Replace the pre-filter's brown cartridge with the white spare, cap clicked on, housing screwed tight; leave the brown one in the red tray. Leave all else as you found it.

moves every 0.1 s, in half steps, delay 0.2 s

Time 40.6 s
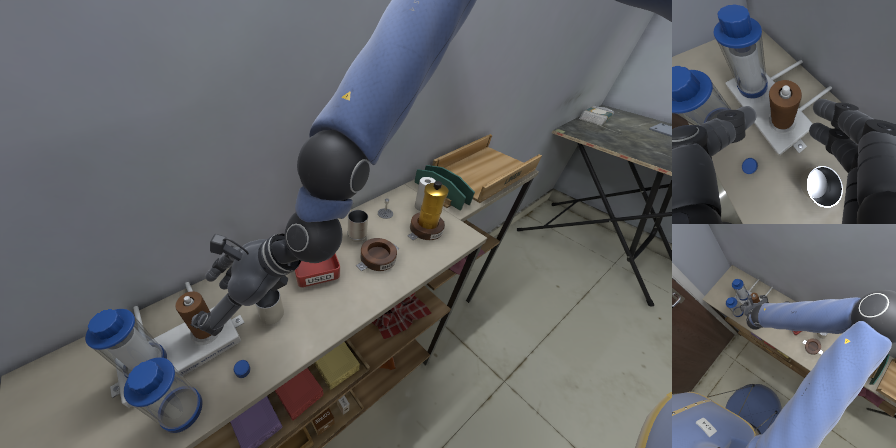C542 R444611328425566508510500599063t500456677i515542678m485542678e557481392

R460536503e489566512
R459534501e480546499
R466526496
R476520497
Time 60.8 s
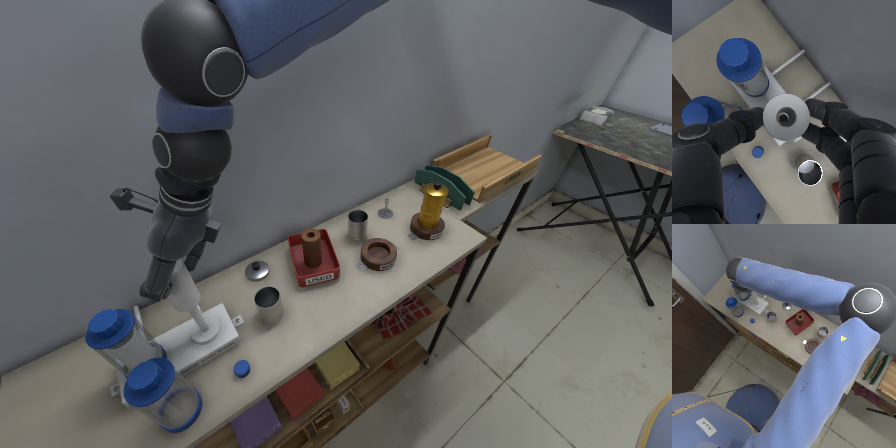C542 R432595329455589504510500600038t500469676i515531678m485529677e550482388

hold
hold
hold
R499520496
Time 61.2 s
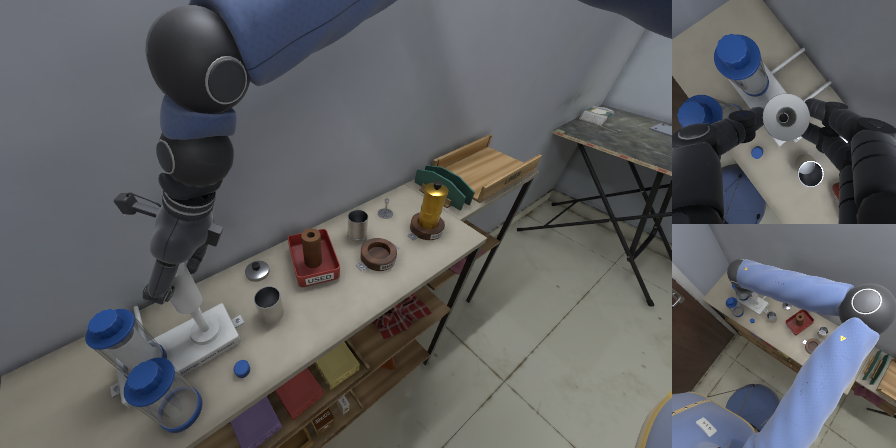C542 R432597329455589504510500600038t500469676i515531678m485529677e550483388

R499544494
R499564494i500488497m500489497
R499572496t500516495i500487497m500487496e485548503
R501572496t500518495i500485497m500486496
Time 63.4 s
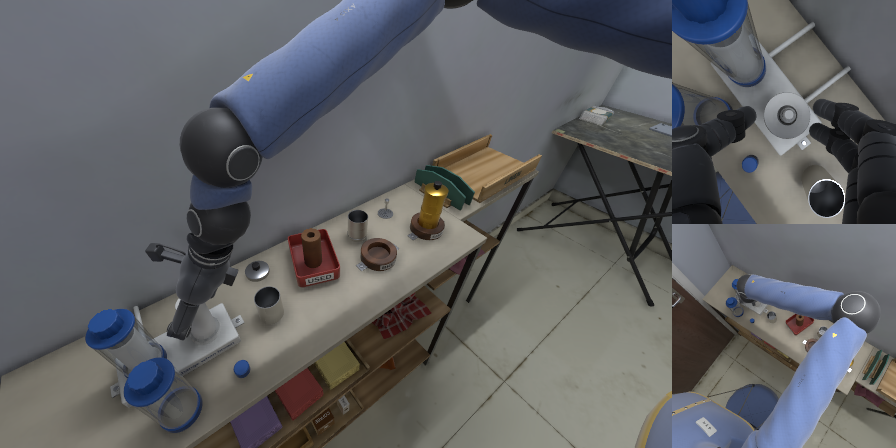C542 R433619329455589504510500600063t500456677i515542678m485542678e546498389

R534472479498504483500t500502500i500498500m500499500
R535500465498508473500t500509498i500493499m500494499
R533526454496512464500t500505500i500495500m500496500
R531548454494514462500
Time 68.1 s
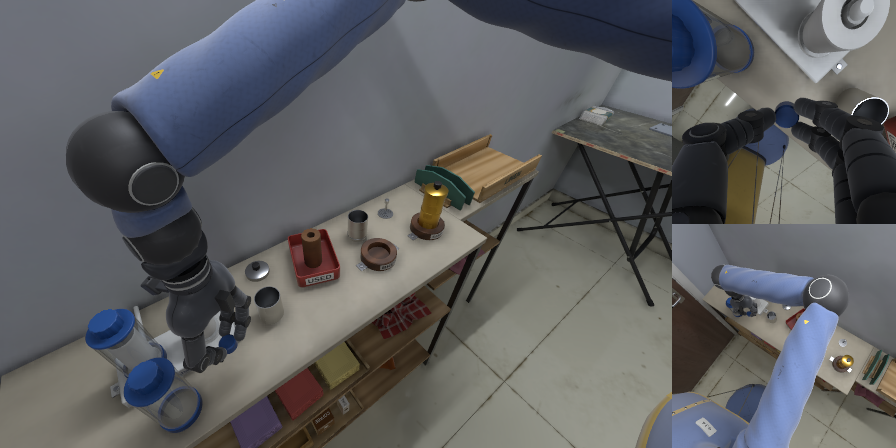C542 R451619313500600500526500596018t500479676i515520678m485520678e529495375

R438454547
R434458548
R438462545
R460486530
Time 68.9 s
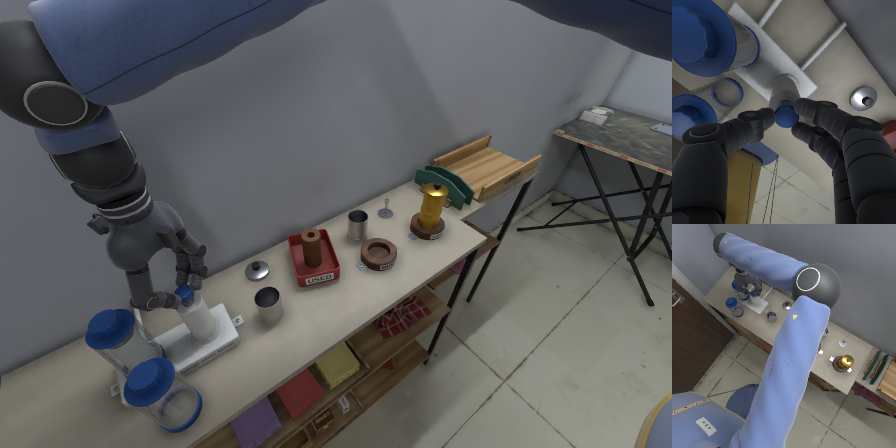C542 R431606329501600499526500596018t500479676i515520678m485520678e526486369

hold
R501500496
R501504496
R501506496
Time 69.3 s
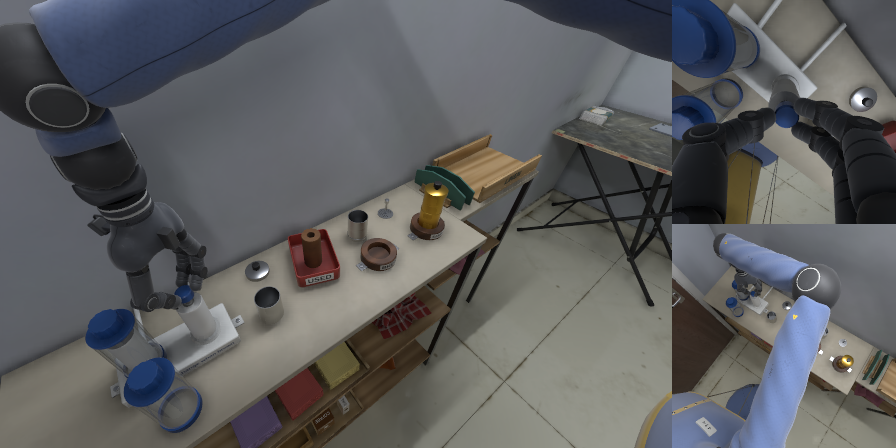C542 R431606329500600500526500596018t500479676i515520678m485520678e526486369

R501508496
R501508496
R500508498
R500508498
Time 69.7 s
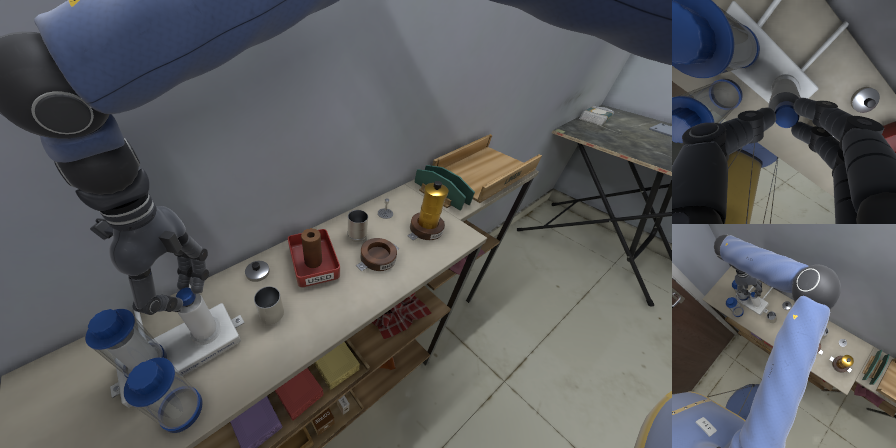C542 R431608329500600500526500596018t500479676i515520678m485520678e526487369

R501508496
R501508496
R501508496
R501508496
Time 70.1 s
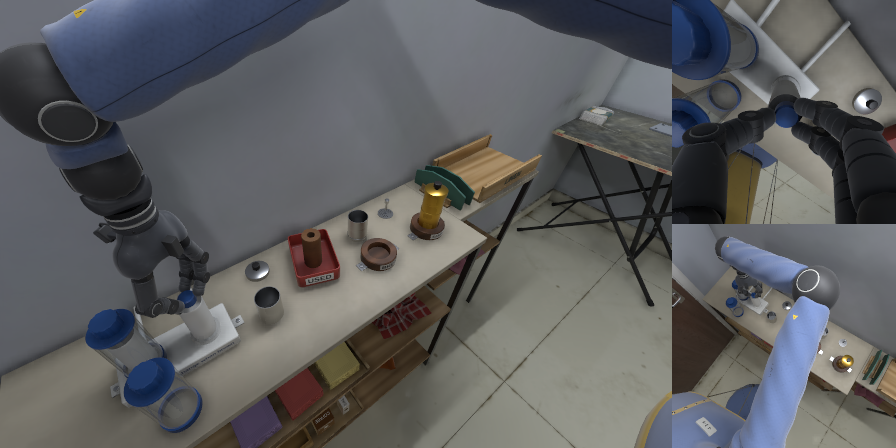C542 R431610329500600500526500596018t500479676i515520678m485520678e525488369

R500498498
hold
R501500496
R501498496
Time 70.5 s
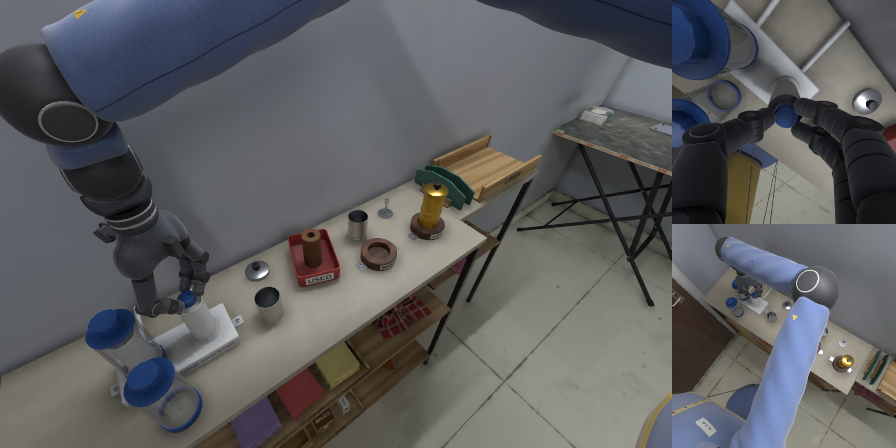C542 R431610329500600500526500596018t500479676i515520678m485520677e525488369

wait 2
Rt500514494i500487495m500490497
R501500496t500524489i500480492m500482494
R501506496t500531485i500474489m500477491
R501510496t500530485
R501516496i500474489
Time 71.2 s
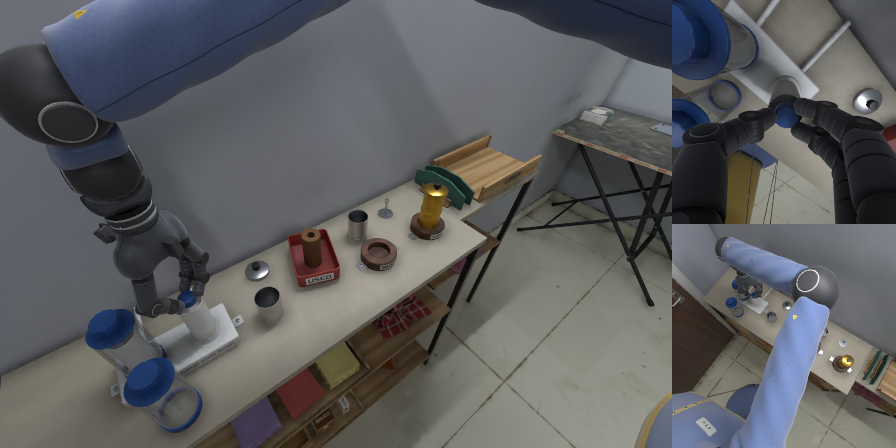C542 R431610329500600500526500596017t500480676i515520678m485519677e525488369

R500520498m500477491
Rm500476490
hold
hold
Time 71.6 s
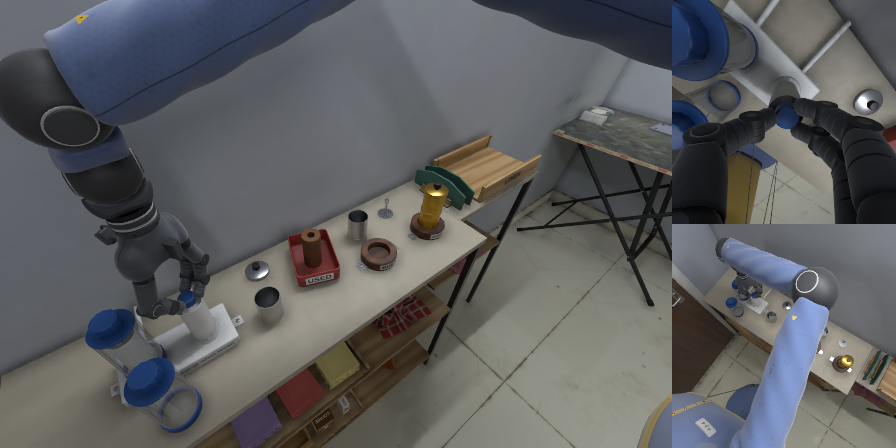C542 R431611329500600500526500596016t500481675i515520677m485519677e525489369

R501506496
R501496496
R500494498
R501494496
R501494496
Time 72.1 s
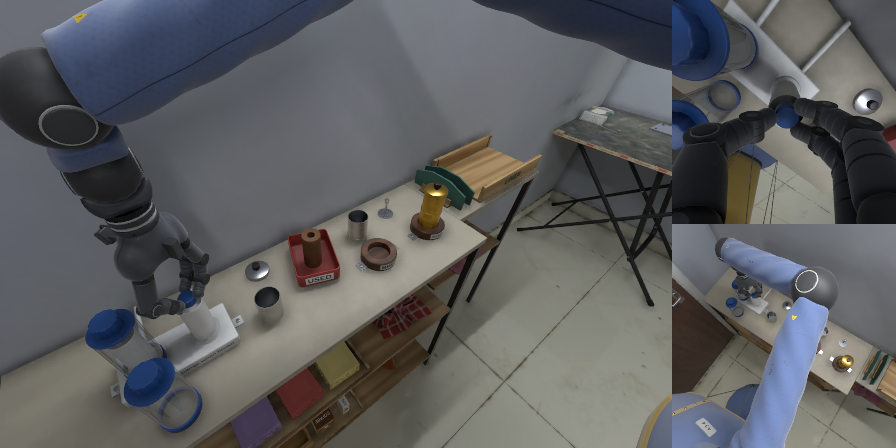C542 R431610329500600500526500596016t500481675i515520678m485519677e525489368

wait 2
Rt500516494i500487496m500488496
R500496498t500499500i500499500m500499500
Rt500499500i500501500m500501500
R501498496t500498499i500502499m500502499
Rt500498499i500503499m500503499
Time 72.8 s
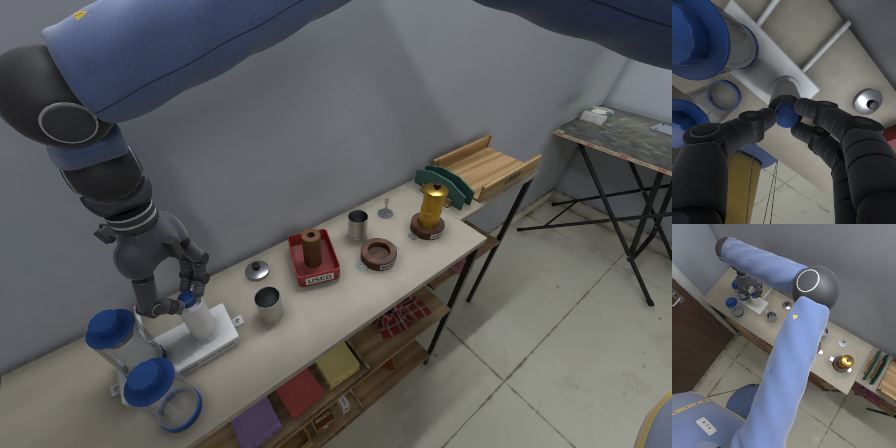C542 R431610329500600500526500596019t500479676i515521678m485520678e525488369

Rt500492500i500508500m500508500
Rt500490501i500510500m500511500
Ri500507500
Ri500503500m500504500
hold
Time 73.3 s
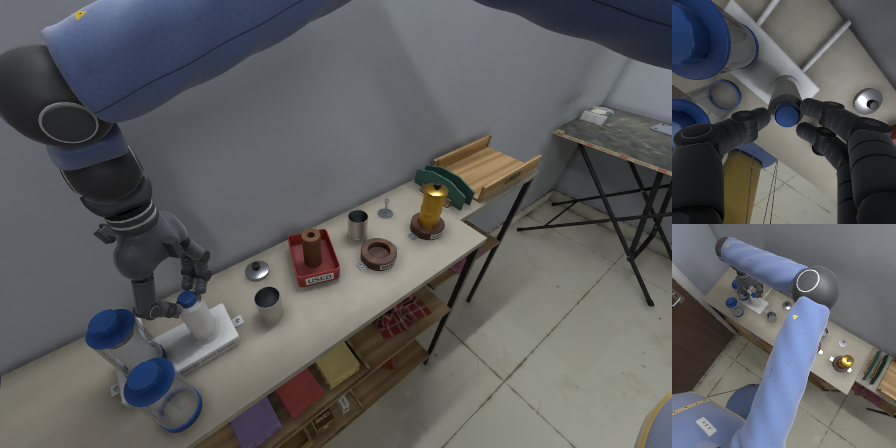C542 R431610328500600500526500596035t500471676i515529678m485528678e525488369

R500490498
R500478498
R499458496
R499446487500496500500t500494500i500504500m500504500
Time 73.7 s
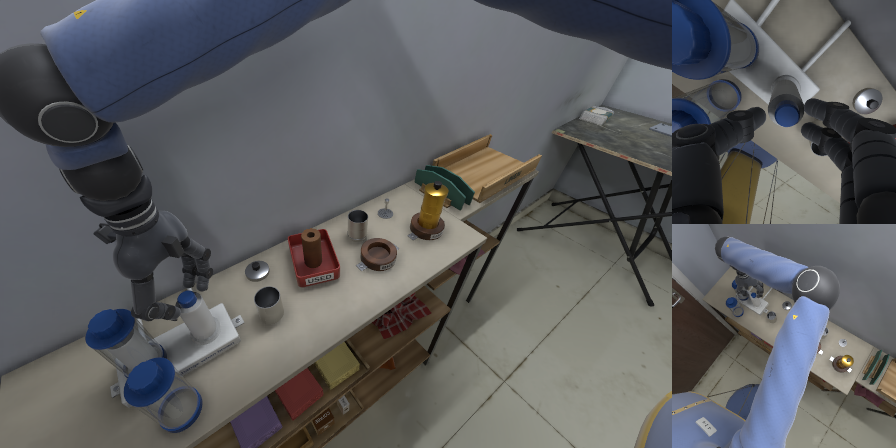C542 R431609329500600500526500596042t500468676i515532678m485532678e525488369

R496456456500488500500t500493500i500505500m500505500
R493478421500478498500
R492494400502472498500
R489498393502470500500i500501500
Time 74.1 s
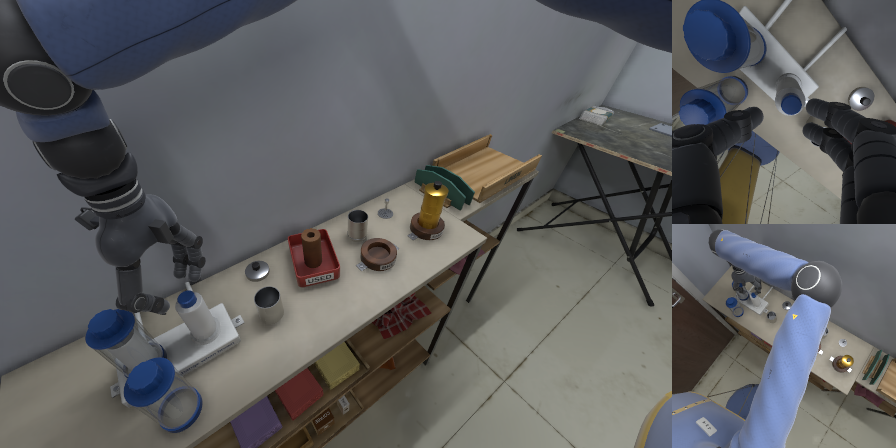C542 R431600325500600499522501598049t500463676i515535678m485535678e525482367

R491498393500470500500
R494496400500472500500
R496498438500484500500
hold
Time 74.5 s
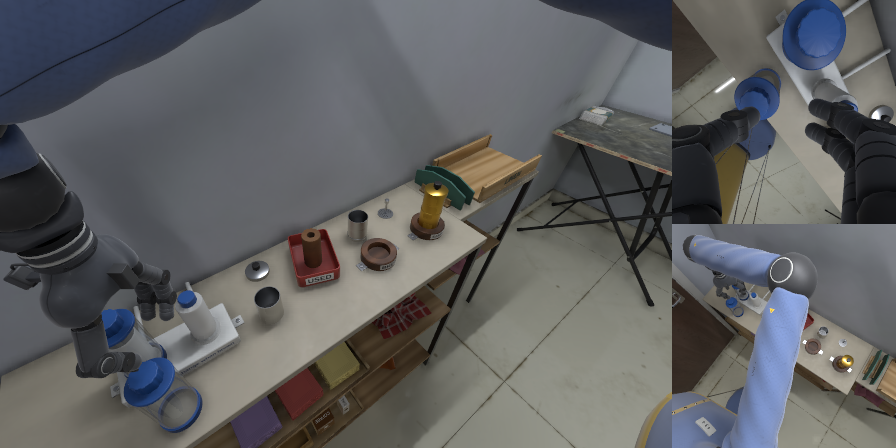C542 R429600302500600501500499600053t500461676i515537678m485537678e517480355

hold
hold
R502498498
hold
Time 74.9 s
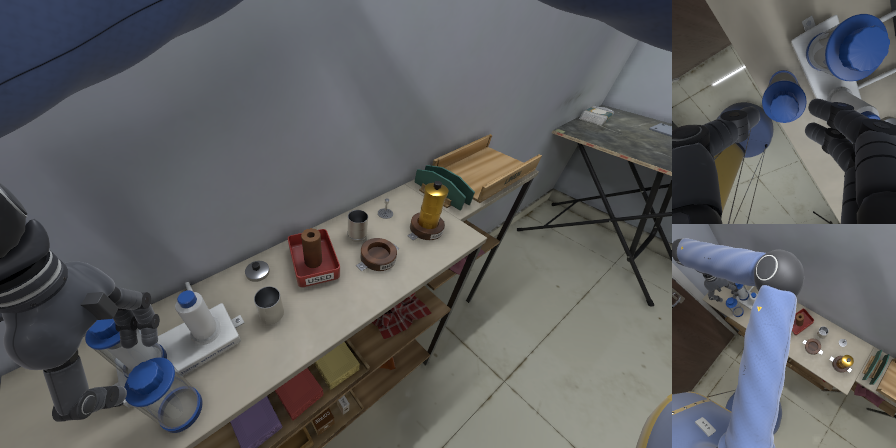C542 R428600294501600501493499600054t500461676i515537678m485537678e514479350

hold
R503496497
hold
R502498498
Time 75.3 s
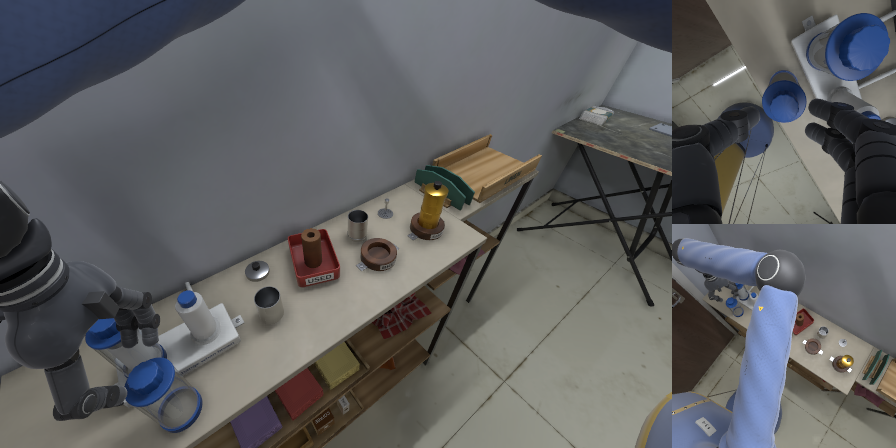C542 R428600294500600501493499600054t500461676i515537678m485537678e514480350

hold
hold
R502514498
R504528499
R502534498
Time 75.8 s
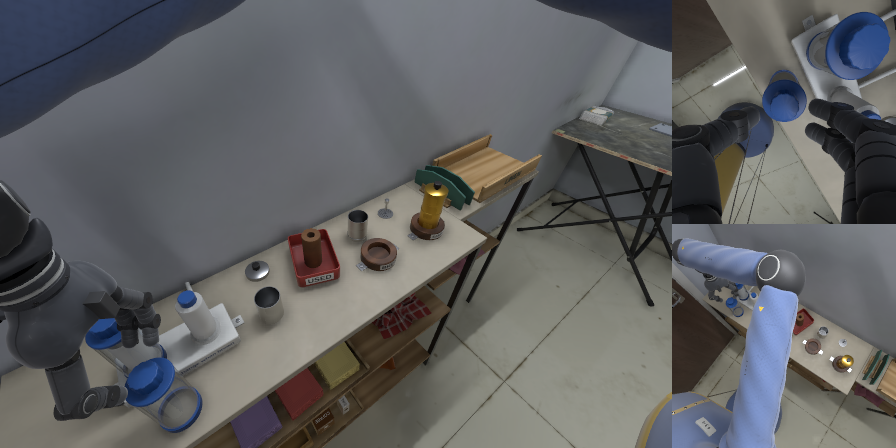C542 R428599294500600501493499600054t500461676i515537678m485537678e514479351

R500534498
R502526498
R502518498
R502508498
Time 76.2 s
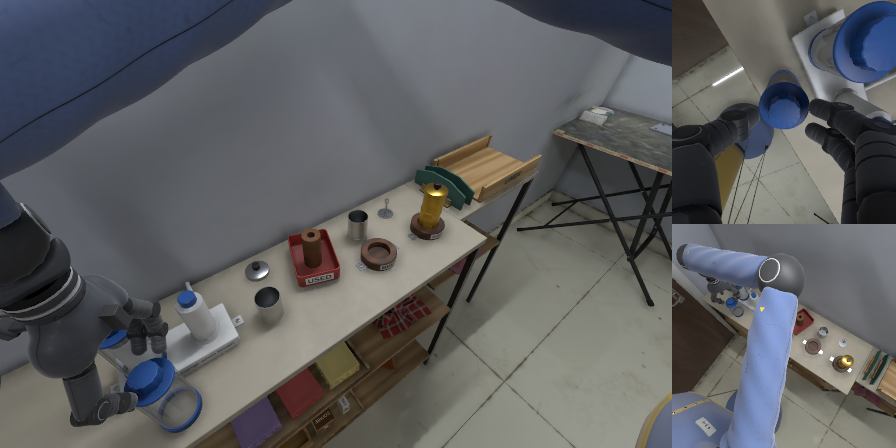C542 R428607294501600501493499600054t500461676i515537678m485537678e512484351

hold
R500498498
Rt500504500i500495500m500496500
hold
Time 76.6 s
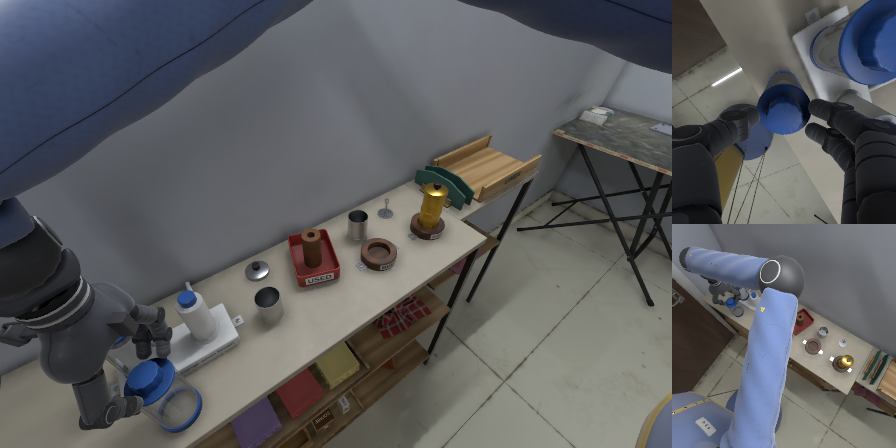C542 R429610295500600501493499600054t500461676i515537678m485537678e512486351

Rt500504500i500495500m500496500
Rt500504500i500495500m500496500
Rt500504500i500495500m500496500
Rt500504500i500495500m500496500
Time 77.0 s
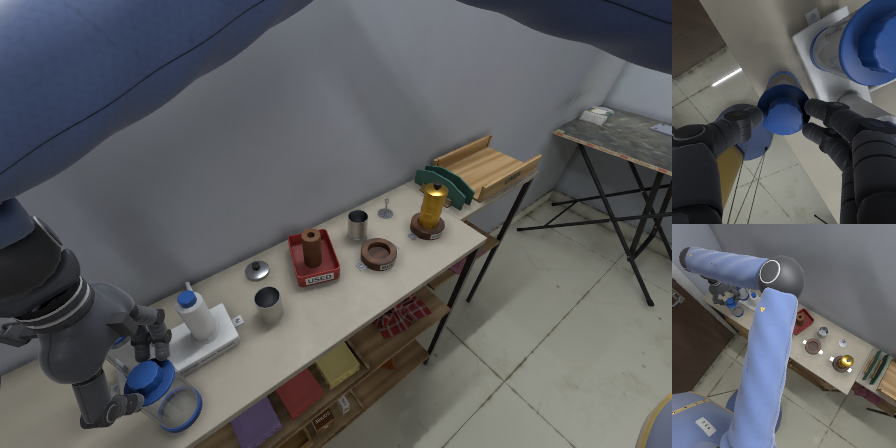C542 R428610295500600501493499600045t500465676i515532678m485533678e512486351

Rt500504500i500495500m500496500
Rt500504500i500495500m500496500
Rt500499500i500501500m500496500
Ri500501500m500496501
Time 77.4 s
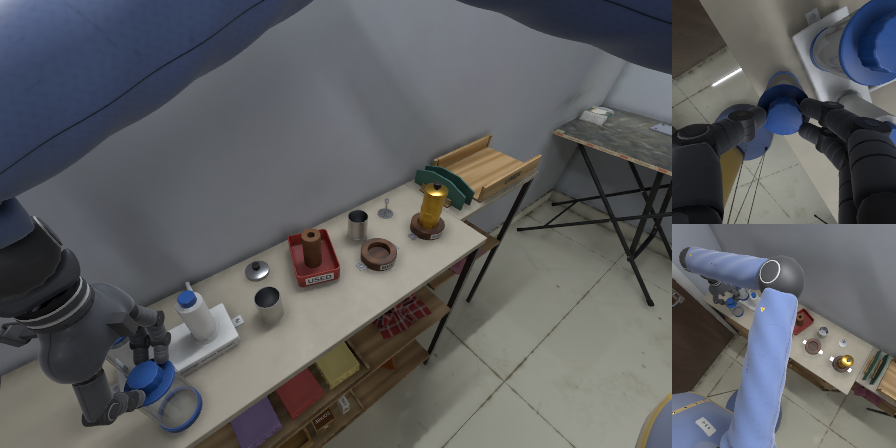C542 R429610295500600501493499600035t500469676i515527678m485528678e512486351

Rt500506499i500495499m500497500
Rt500519494i500485495m500489496
Rt500522493i500484495m500488495
Rt500522492i500483494m500485494
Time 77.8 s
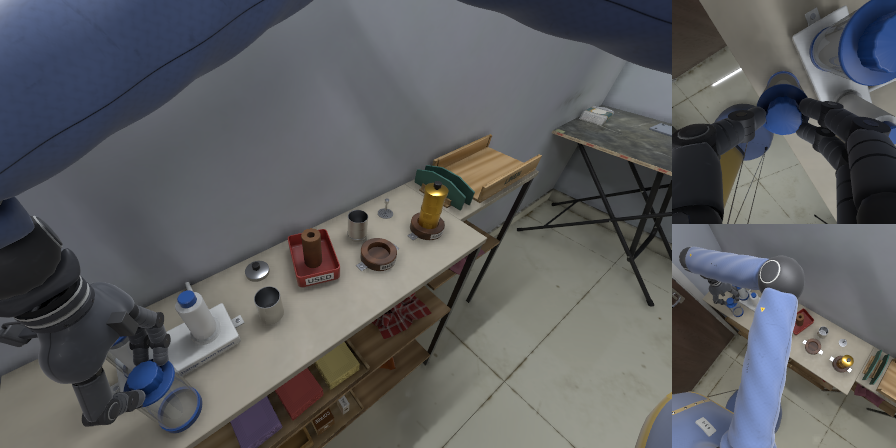C542 R429610295500600501493499600033t500470676i515526678m485525678e512486351

Rt500523492i500482494m500484495
hold
hold
Rt500522492
hold
hold
R500498500
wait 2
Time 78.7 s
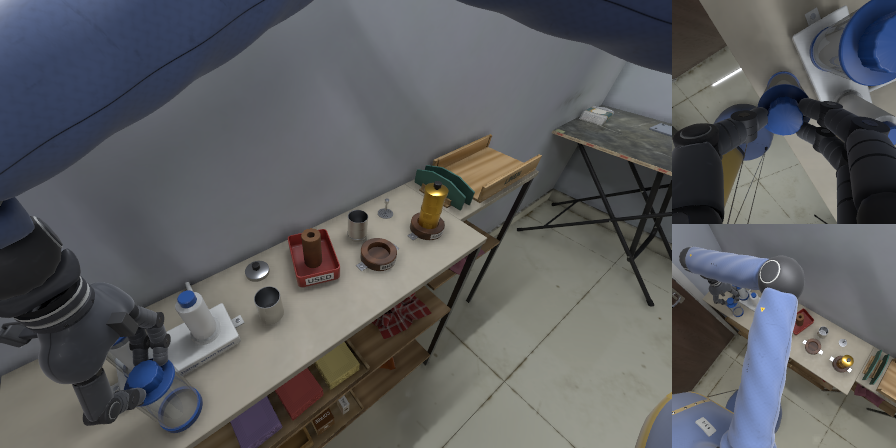C542 R429610295500600501493499600031t500472676i515525678m485525678e512486351

hold
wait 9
R502472498
R500444498
R500418498t500525490i500479493m500481493
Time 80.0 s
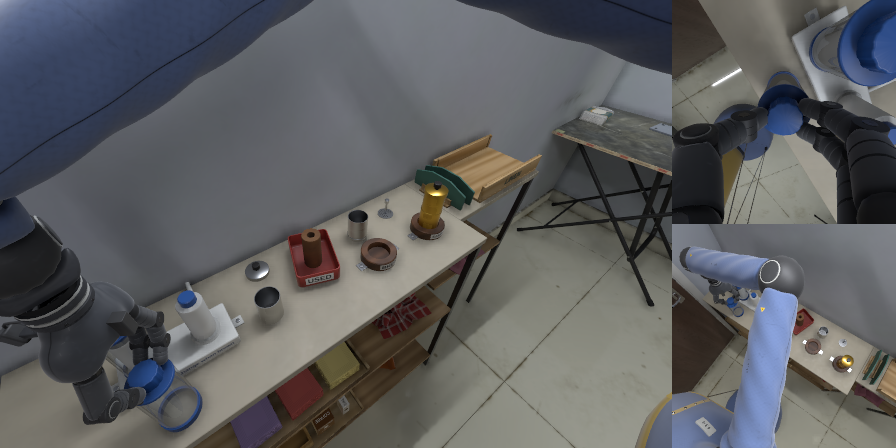C542 R428610295500600501493499600031t500472676i515525678m485525678e512486351

R503400497t500527489i500478492m500480492
R500392498t500530487i500475491m500477491
R500394500t500531486i500474490
R500400500m500476491e520440486
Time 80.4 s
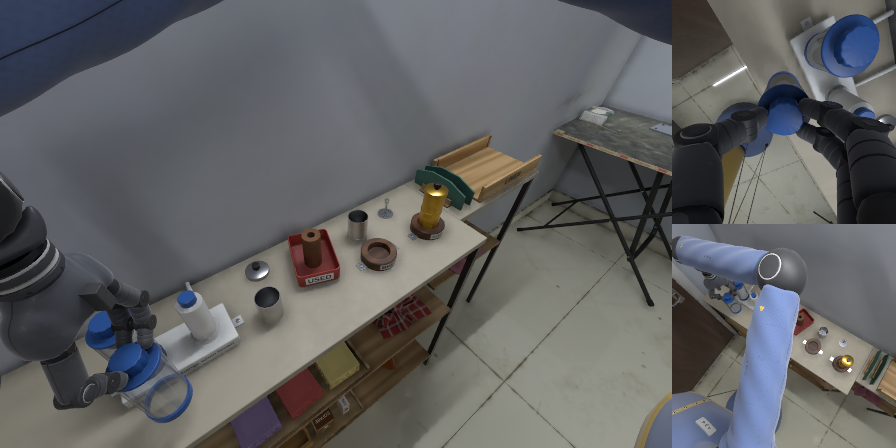C542 R428593295500600501493499600031t500472676i515525678m485525677e515476351

R501404504500498500500e525418473
R502424525500490500500e532416477
R505450550498480498500e536428486
R507476577498472498500e536454504
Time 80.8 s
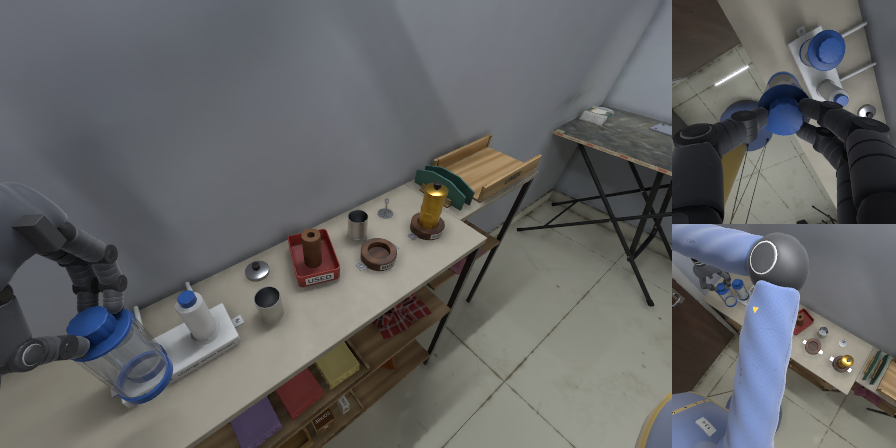C542 R428571295500600501492499600030t500472676i515525678m485525677e521459347

R506492598500466500500e534478524
R507500604498464502500e533490534
R508502598498464500500e528496531
R507506576500472500500e517502522
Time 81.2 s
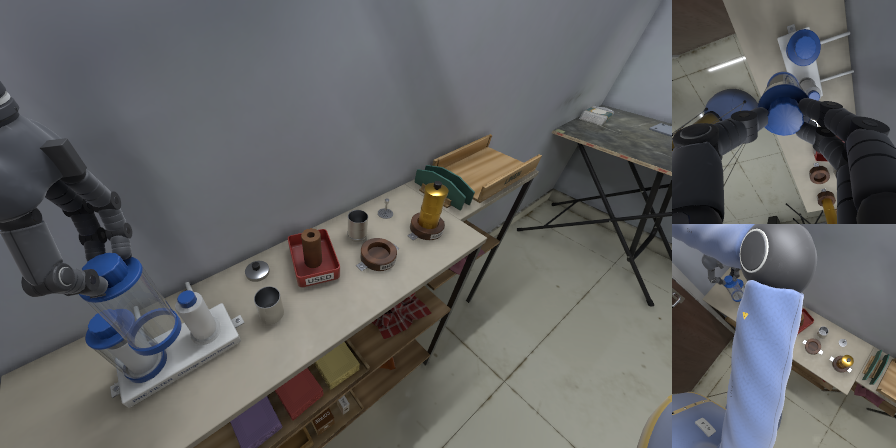C542 R430565312500600500472500596030t500472676i515525678m485525677e529448348

R505510548502482500500
R503508521502492500500
hold
R501498496502500500500
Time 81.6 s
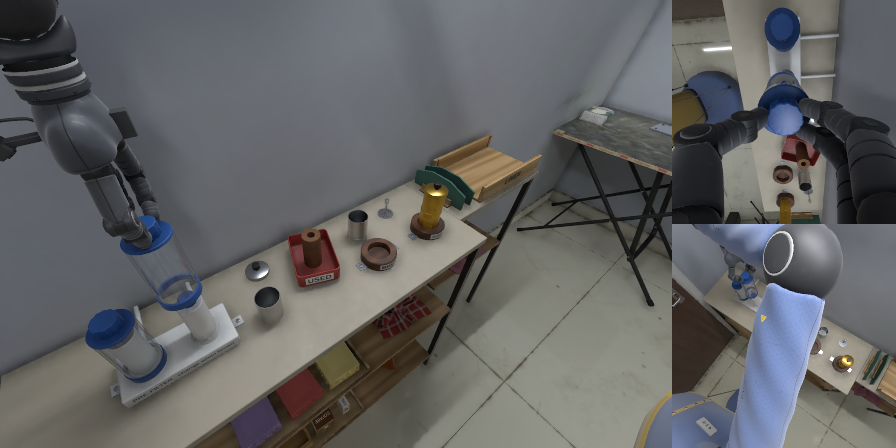C542 R431567330500600499452501588030t500472676i515525678m485525677e534447354

hold
R501498496
R499514496
R497536493
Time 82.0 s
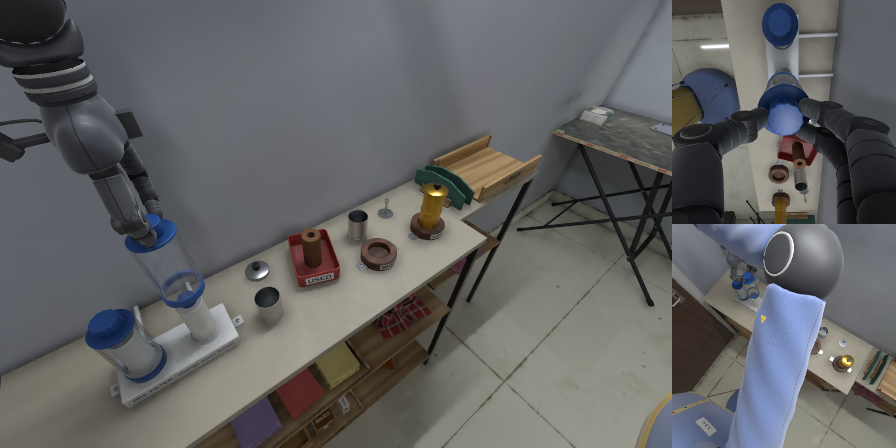C542 R431567330500600500451500587030t500472676i515525678m485525677e535447354

R497556493
R499570496
R501576496
R501578496
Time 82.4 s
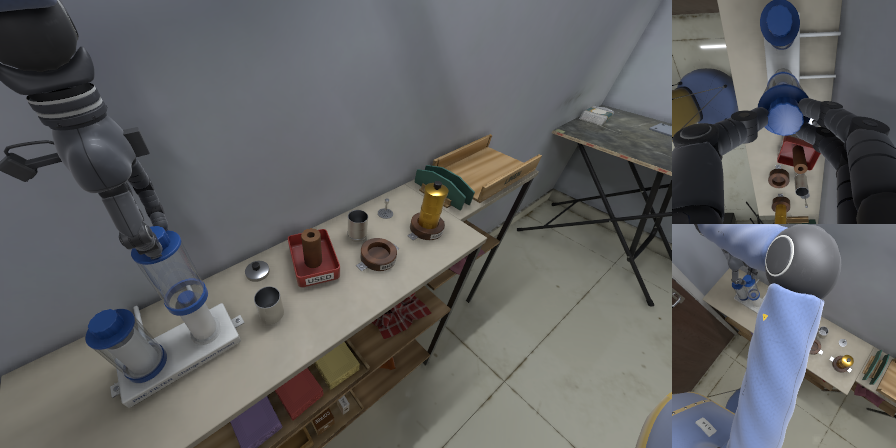C542 R431575330500600500451500587030t500472676i515525678m485525677e532451355

R501572496
R501562496
R503542497
R501520496
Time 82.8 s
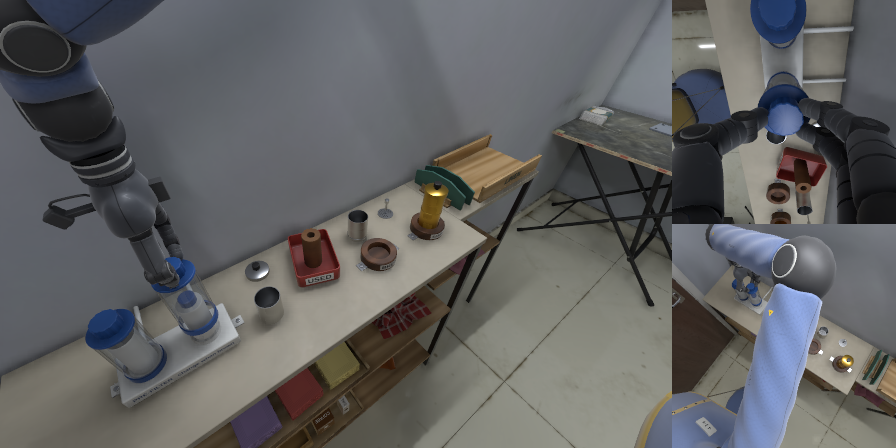C542 R431593330500600500451500587030t500472676i515525678m485525677e528462358

R501510496
R501508496
R499504496
R498500498
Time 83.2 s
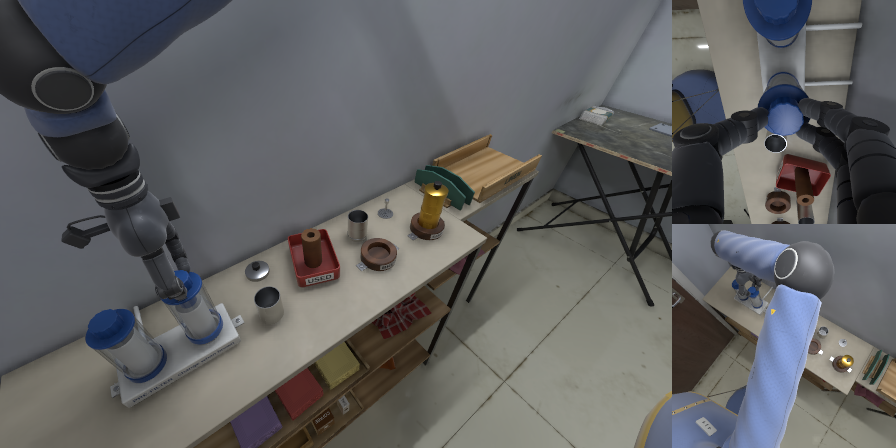C542 R431600330500600500451500587030t500472676i515525678m485525677e526466359

hold
hold
R500498500500542500500
R500498500500586500500
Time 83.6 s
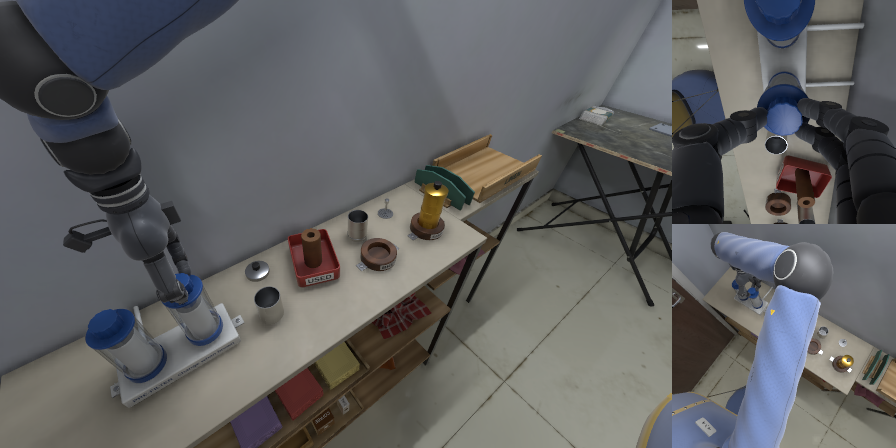C542 R431601329500600500451500587030t500471676i515524677m485524677e526467359

R500498500500600500500
R500498500500600500500
R500498498500602498500
R500498498500602498500
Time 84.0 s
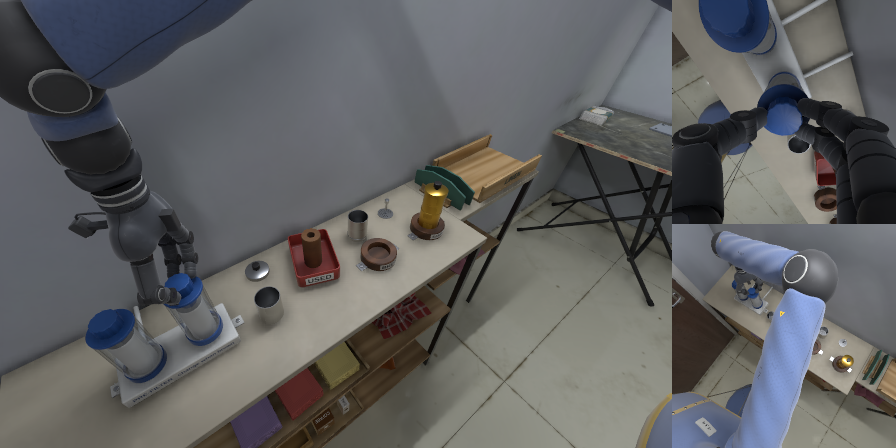C542 R431601329500600500499500600030t500471676i515524677m485524677e527473364

R500498498500602500500
R503498497500598500500
R503498497500594498500
R501498496500594498500e494534507
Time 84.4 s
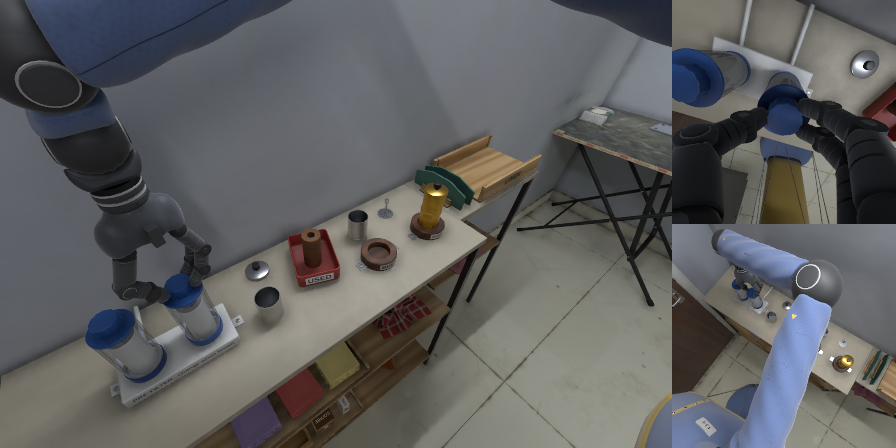C542 R431601329500600499570501571030t500471676i515524677m485524677e527482369

R503498497502596498500
R503498495502596498500
R501498494500594500500
R503498495500594500500
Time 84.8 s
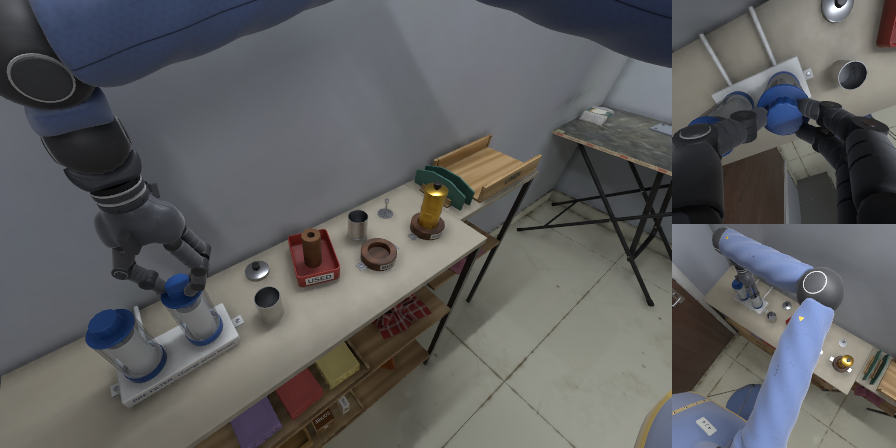C542 R431601329500600499600500505030t500471676i515524677m485524677e527490371

R503498495500594498500
R501498494500590498500e494530501
R501498494500588498500e495510497
R501498494500588498500e495492493
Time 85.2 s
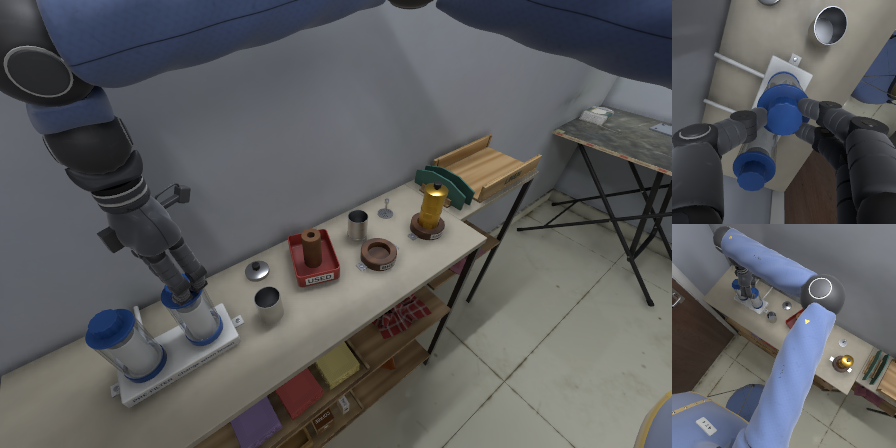C542 R431601329500600499578500437030t500471676i515524677m485524677e528497374

R501498494500590498500
R501498494500590500500e496520501
R499498494500588500500e497500497
R499498494500586498500e494494492
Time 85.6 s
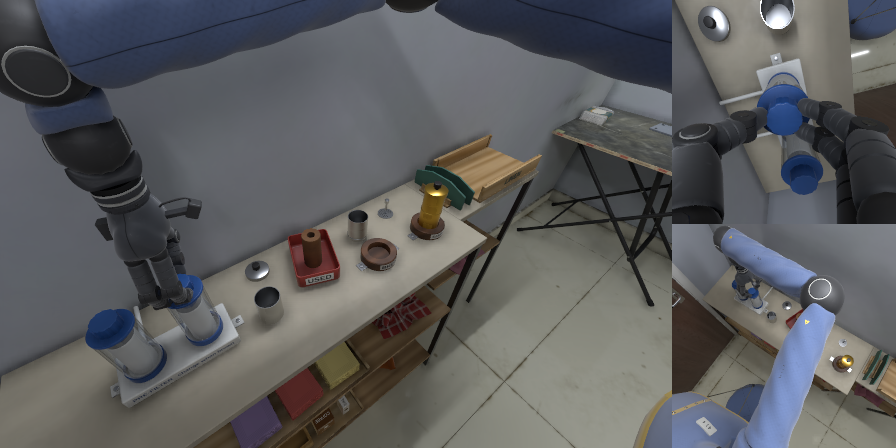C542 R431601330500600499520499402030t500471676i515524677m485524677e527498374

R499498494500584498500
R499498494500582500500e497504497
R499498494500584500500e497492495
R499498494500590500500
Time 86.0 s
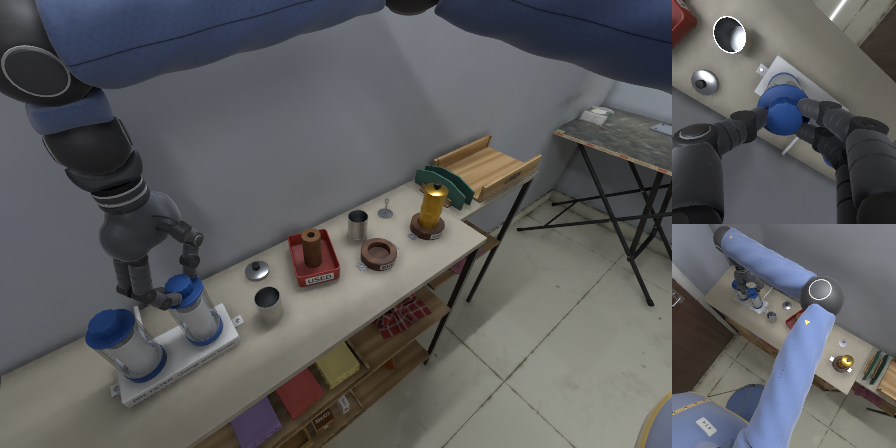C542 R431601330500600499455500411030t500471676i515524677m485524677e527499374

R499498496500594500500e498516502
R499498496500590498500e497496495
R499498496500586498500e495500495
R499498496500564500500t500517494i500487496m500488496e495506497
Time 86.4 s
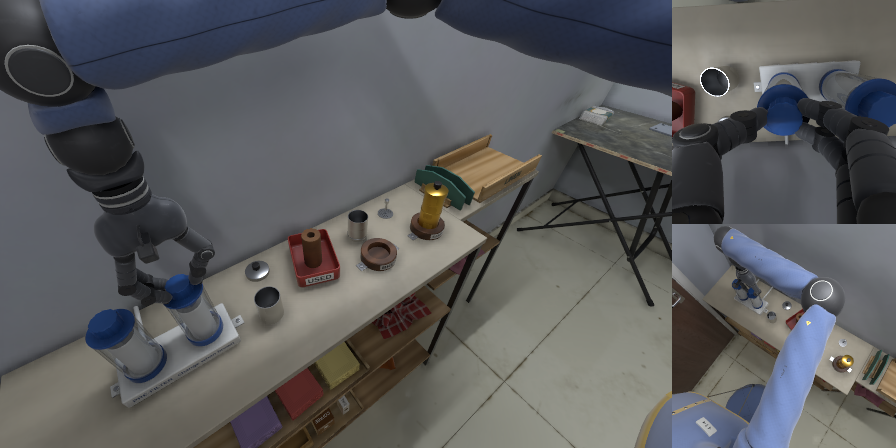C542 R431602330499600499408499460030t500471676i515524677m485524677e528499374

R499496496500530500500t500501500i500499500m500499500e497492495
Rt500499500i500501500m500501500
Rt500498500i500503500m500503500
Rt500497500i500504500m500504500
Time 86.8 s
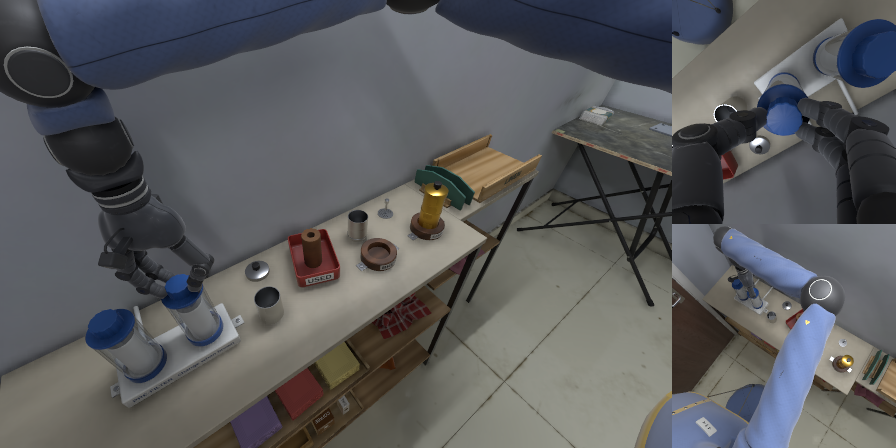C542 R431601330500600499400500506032t500470676i515525678m485524677e527497374

Rt500496500i500507500m500506500
R501498496500480500500t500496500m500506500e496480491
R500498498500442500500t500499500
R501496496500416500500e497466487
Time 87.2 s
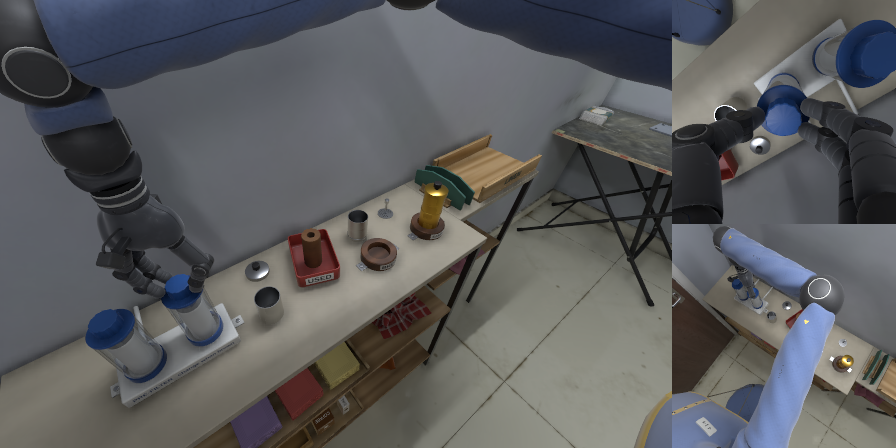C542 R431601329500600499400500505040t500466676i515529678m485529677e527497373

R501496496500408500500i500501500
R500498498500406500500
R500498498500406500500e499470487
R500498498500406502500
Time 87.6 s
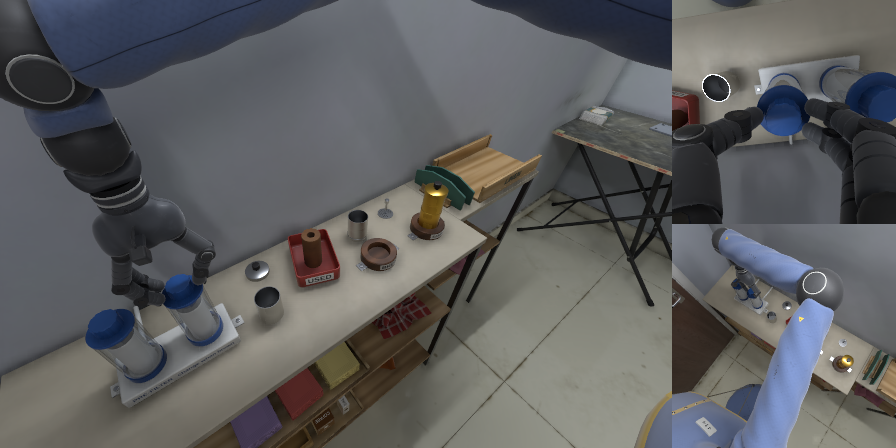C542 R431601329500600500413500451046t500465676i515533678m485533677e527488371

R500496498500404500500e498466483
R501498496500402500500
R499498496500406500500
R501498496500414500500
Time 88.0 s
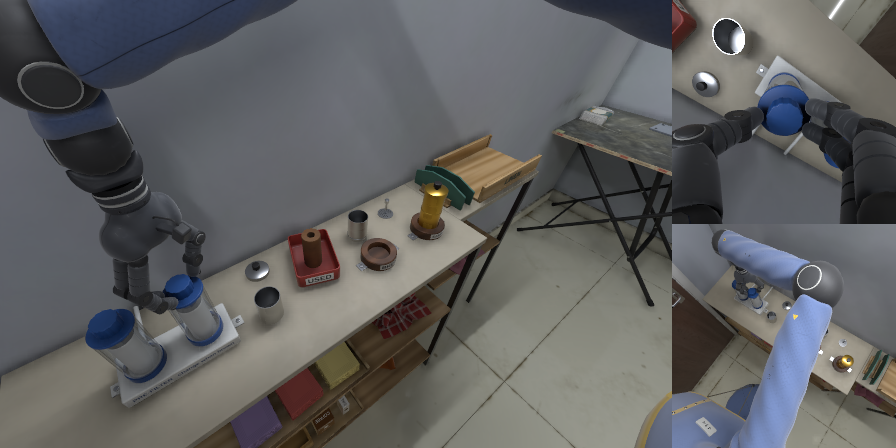C542 R431601329500600500469500405046t500465676i515533678m485533677e527481368

R500496498500418500500
R502498498498410500500
R501498496498402500500
R501498496500402500500
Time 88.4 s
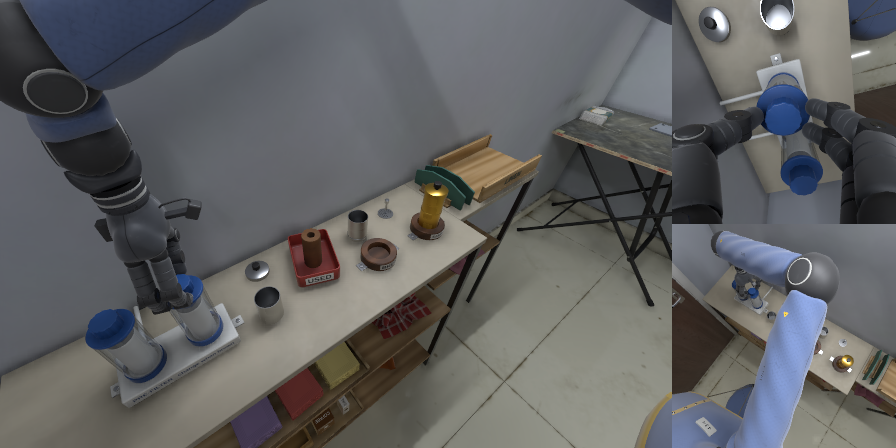C542 R431601329500600500536500407046t500465676i515533678m485533677e526474364

R498498498500402502500
R498498498500400502500e493464468
R500496498500396500500
R501496496500396500500
